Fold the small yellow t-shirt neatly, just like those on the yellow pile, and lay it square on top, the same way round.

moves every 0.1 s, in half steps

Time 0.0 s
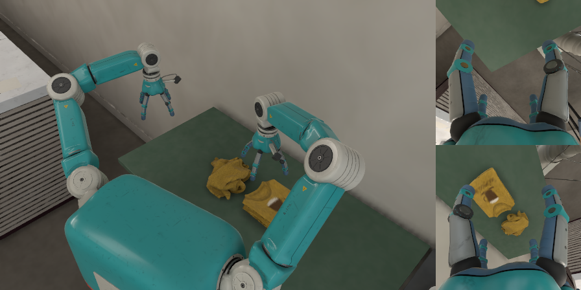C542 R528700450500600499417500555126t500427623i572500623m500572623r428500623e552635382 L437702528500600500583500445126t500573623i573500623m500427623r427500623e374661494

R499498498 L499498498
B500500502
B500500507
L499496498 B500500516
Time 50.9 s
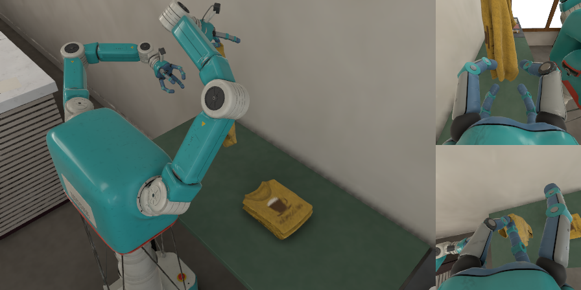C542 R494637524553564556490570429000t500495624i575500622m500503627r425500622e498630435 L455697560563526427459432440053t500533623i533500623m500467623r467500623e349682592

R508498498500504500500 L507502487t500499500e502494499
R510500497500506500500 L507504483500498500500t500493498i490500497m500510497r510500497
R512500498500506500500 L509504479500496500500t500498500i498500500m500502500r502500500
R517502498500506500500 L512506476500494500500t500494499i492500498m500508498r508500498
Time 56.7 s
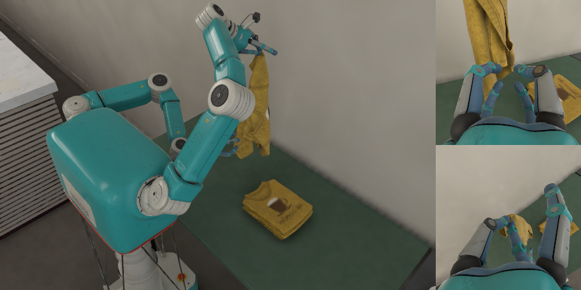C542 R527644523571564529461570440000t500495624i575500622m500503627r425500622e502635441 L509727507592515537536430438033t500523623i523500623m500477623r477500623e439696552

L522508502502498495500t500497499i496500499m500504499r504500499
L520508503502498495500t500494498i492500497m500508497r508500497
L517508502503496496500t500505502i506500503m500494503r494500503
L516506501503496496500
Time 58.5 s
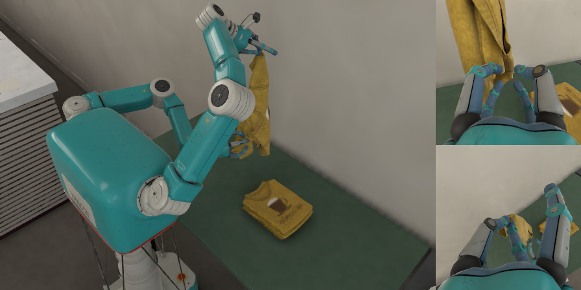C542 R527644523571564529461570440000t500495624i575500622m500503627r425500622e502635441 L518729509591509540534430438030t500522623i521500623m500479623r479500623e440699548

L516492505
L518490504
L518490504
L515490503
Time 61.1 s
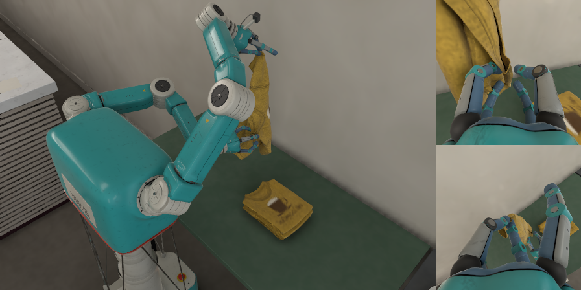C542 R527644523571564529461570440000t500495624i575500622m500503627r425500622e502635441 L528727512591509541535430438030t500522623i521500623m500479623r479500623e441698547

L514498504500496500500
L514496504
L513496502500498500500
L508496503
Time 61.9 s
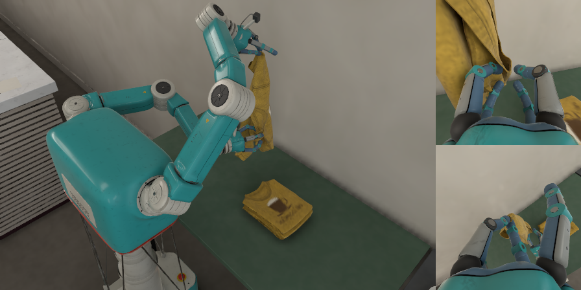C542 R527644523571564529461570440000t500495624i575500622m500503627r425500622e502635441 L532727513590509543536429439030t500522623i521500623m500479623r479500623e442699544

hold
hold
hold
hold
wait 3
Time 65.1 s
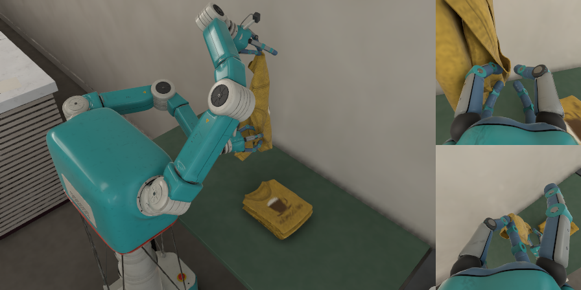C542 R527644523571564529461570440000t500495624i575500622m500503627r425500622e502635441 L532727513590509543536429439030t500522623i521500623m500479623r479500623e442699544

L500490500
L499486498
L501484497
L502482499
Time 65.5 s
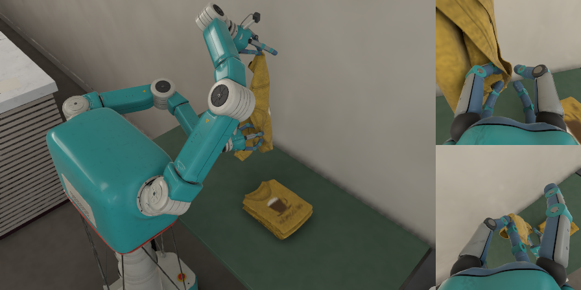C542 R527644523571564529461570440000t500495624i575500622m500503627r425500622e502635441 L532725513590509543536429439030t500522623i521500623m500479623r479500623e442697544

L502484499
L501488497
L501490497
hold
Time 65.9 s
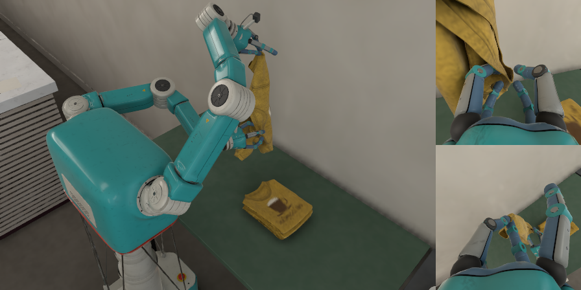C542 R527644523571564529461570440000t500495624i575500622m500503627r425500622e502635441 L533722513590509543536429439030t500522623i521500623m500479623r479500623e442696544

hold
hold
hold
L497496499
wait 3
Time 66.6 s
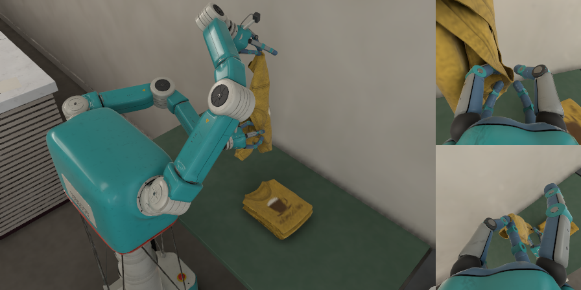C542 R527644523571564529461570440000t500495624i575500622m500503627r425500622e502635441 L532722513590509543536429439030t500522623i521500623m500479623r479500623e442696544

hold
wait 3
L499498498t500498500i498500500m500502500r502500500
L500500496t500495500i496500500m500504500r504500500
hold
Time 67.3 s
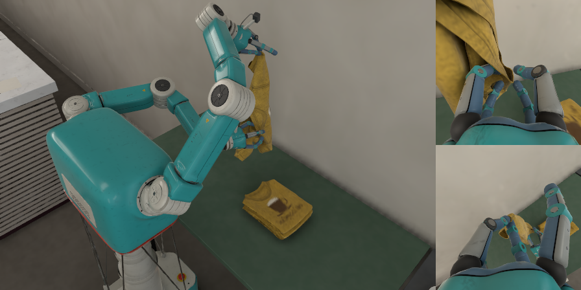C542 R527644523571564529461570440000t500495624i575500622m500503627r425500622e502635441 L533722513590509543536429439026t500520623i520500623m500480623r480500623e442696544

Lt500495500i496500500m500504500r504500500
Lt500495500i496500500m500504500r504500500
Lt500495500i496500500m500504500r504500500
Lt500495500i495500500m500505500r505500500
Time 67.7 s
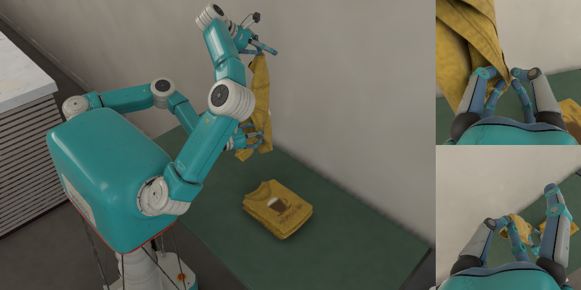C542 R527644523571564529461570440000t500495624i575500622m500503627r425500622e502635441 L533723513590509543536429439016t500513623i516500623m500484623r485500623e442696544

Lt500495500i495500500m500505500r505500500
Lt500495500i495500500m500505500r505500500
Lt500495500i495500500m500505500r505500500
Lt500495500i495500500m500505500r505500500
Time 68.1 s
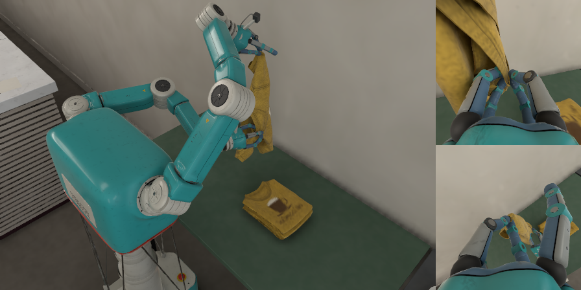C542 R527644523571564529461570440000t500495624i575500622m500503627r425500622e502635441 L533723513590509543536429439006t500509624i511500624m500489623r490500623e442696544

Lt500494500i494500500m500506500r505500500
Lt500493499i493500499m500507499r506500499
Lt500497498i490500500m500509501r508500501
Li490500500m500509500r510500500
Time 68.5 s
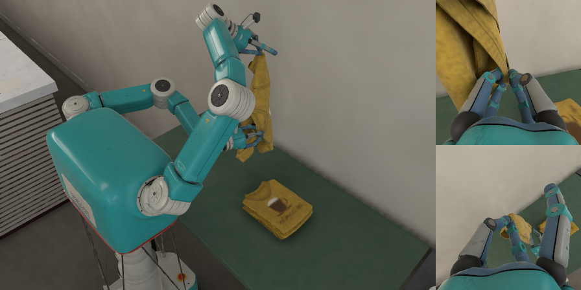C542 R527644523571564529461570440000t500495624i575500622m500503627r425500622e502635441 L533723513590509543536429439004t500508626i511500627m500491627r491500626e442696544

Lt500496497i492500496m500506496r511500498
Lt500484492i478500485m500522486r521500486
Lt500475485i466500472m500534473r532500472
Lt500470478i460500461m500541462r538500460
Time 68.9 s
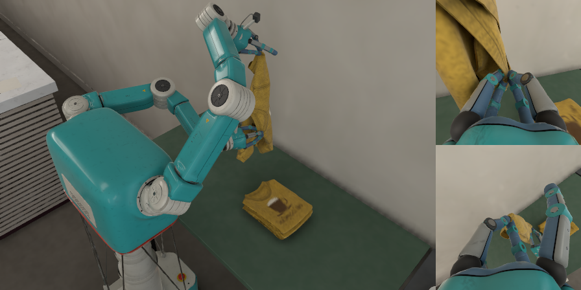C542 R527644523571564529461570440000t500495624i575500622m500503627r425500622e502635441 L533723513590509543536429439000t500506624i508500626m500492626r493500626e442696544

Li460500463m500541463r537500463
Li461500463m500540464r536500465
hold
hold
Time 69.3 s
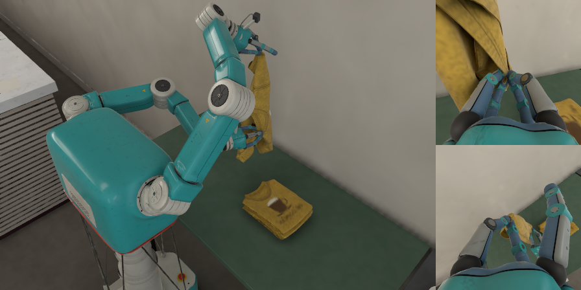C542 R527644523571564529461570440000t500495624i575500622m500503627r425500622e502635441 L533723513590509543536429439000t500506624i508500626m500492626r494500625e442696544

hold
hold
hold
hold
R498498501 L495496498
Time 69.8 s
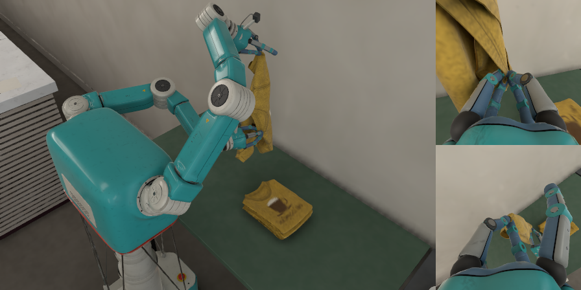C542 R527644523571564529461570440000t500495624i575500622m500503627r425500622e502635441 L533723513590509543536429439000t500506624i508500626m500492626r494500625e442696544

R497498504499498498500 L492494497498500501500
R498496505499496498500 L488492499495500503500
R499496507501496497500 L485492501495502503500
R501498511502494499500 L482490500496502505500
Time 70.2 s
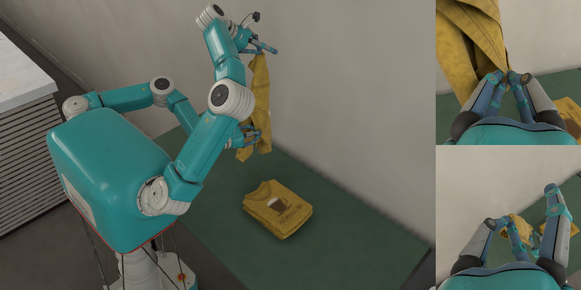C542 R527644524571563530463570439000t500495624i575500622m500503627r425500622e502635441 L530722513590511542537428441000t500506624i508500626m500492626r494500625e441695546

R500498513499492498500 L479490500494502505500
R501498515499490498500 L475486500491502505500
R500498518499490498500 L472486499489502506500
R500498521499488498500 L470486500488502507500
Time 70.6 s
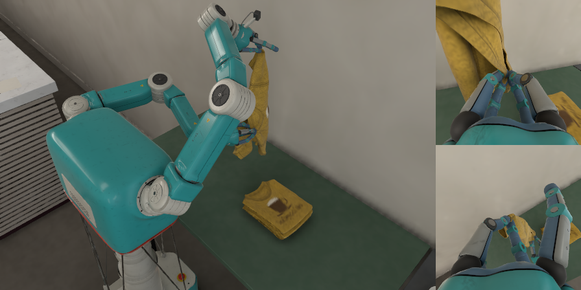C542 R528644528570563534468570437000t500495624i575500622m500503627r425500622e502636443 L526720513590517540539427444000t500506624i508500626m500492626r494500625e439693550

R500500521501486497500 L469484501489504508500
R500502522501486497500 L465482503487504509500
R500502525498486496500 L462480502487504509500
R499502528498484496500 L461478503484504508500
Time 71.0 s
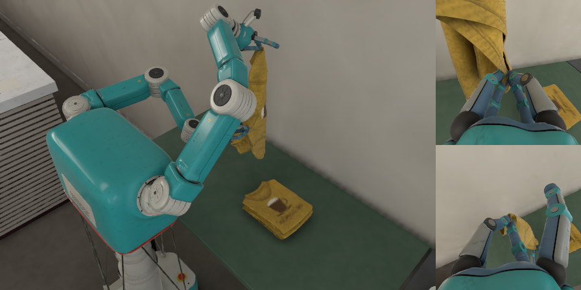C542 R528645534567562541476570433000t500495624i575500622m500503627r425500622e503637445 L518717513589528535543424451000t500506624i508500626m500492626r494500625e436691557

R499502528500482496500 L459476504482504509500
R501504527500482496500 L458476502483504511500
R499506528498480496500 L456474503483506511500
R497508529498480496500 L454472504481506512500
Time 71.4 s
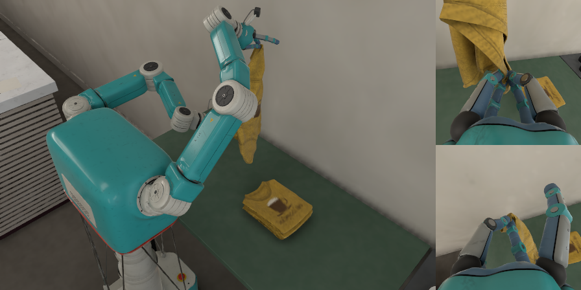C542 R528647541562561550488570430000t500495624i575500622m500503627r425500622e504640447 L509712514588539527547422459000t500506624i508500626m500493626r494500625e431688564

R496508531500480496500 L455470505481506512500
R496508531500480496500 L455470505481506512500
R497508529498478496500 L456468507480506513500
R494508528498478496500 L455466510480506513500
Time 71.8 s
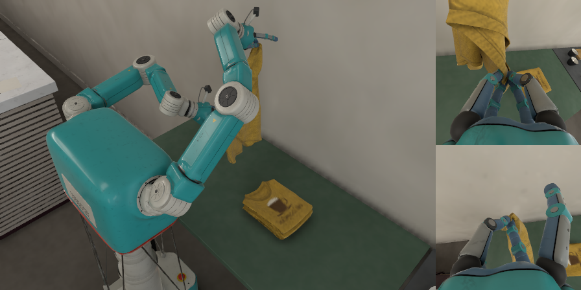C542 R527649548555560558501569428000t500495624i575500622m500503627r425500622e506643449 L499707515585550517553421469000t500505624i509500626m500492626r494500625e424686571

R493510529498478496500 L455466510480506513500
R493512529500478496500 L456466512480506513500
R492512527500478496500 L459464513478506514500
R491512525498476496500 L459464513478506514500
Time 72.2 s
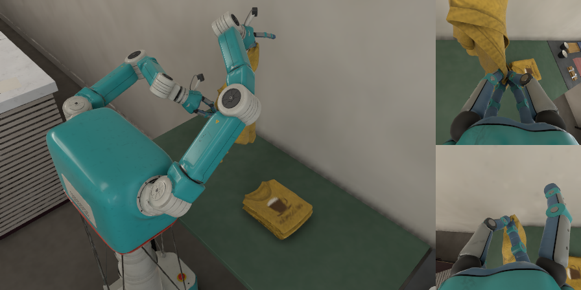C542 R526653555547559566515568429000t500495624i575500622m500503627r425500622e508646452 L490700517580560504560422479000t500505624i509500626m500492626r495500625e416684578

R489512526498476496500 L459462513480506513500e470500520
R490516523500478496500m500457463 L460462514480506513500r536500466
R490518523500478496500 L463460515480506513500
R488518524498478496500 L464458512480506513500
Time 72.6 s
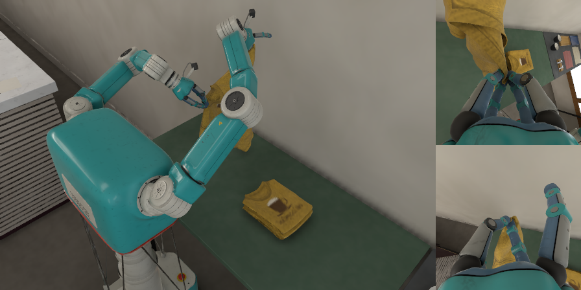C542 R524657561536558573529567432000t500495624i575500622m500503627r425500622e510650454 L481692520573567491566426488000t500505624i509500626m500492626r495500625e409683583

R488520524498478496500 L464460512480506513500
R487522523498480496500 L464460512480506513500
R489522522498480496500 L466460513480506513500
R488522520500480496500 L468458512481506512500
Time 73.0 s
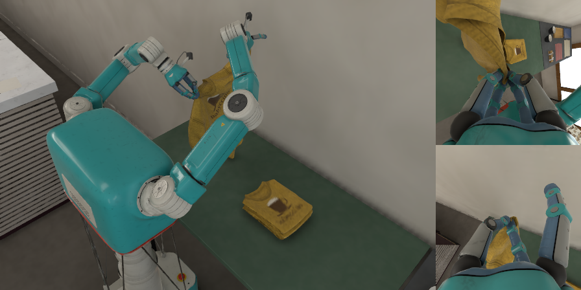C542 R521662566526559577541565436000t500495624i575500622m500503627r425500622e511655457 L473684523566571477573432496000t500505624i509500626m500492626r495500625e403683586

R486522521500480496500 L470460511483504511500
R487522518498482496500 L472462510483504511500
R489522517498484496500 L473462512483504511500
R488522515499484498500 L474464511485504510500
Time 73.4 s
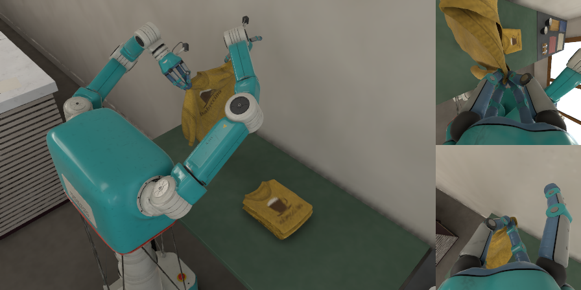C542 R518668571516559579552563442000t500495624i575500622m500503627r425500622e512659460 L467676525559573465578438502000t500505624i509500626m500492626r495500625e400682587

R487520514499484498500 L476466510487506509500
R489518513500486496500 L478466509487506509500
R489518513501486497500 L481468510487504509500
R488516511499488498500 L482470509489502508500
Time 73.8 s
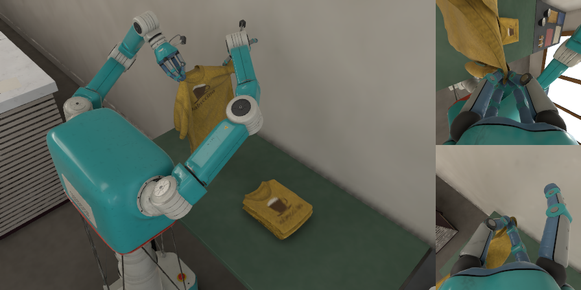C542 R516672574508559580559562448000t500495624i575500622m500503627r425500622e513663462 L462669528552573455583444505000t500505624i509500626m500492626r495500625e398681588

R490516507499490498500 L484474508489502506500
R490512507499490498500 L485476506491502505500
R490510507499490498500 L487480505493502504500
R493508504499492498500 L490482503494502505500
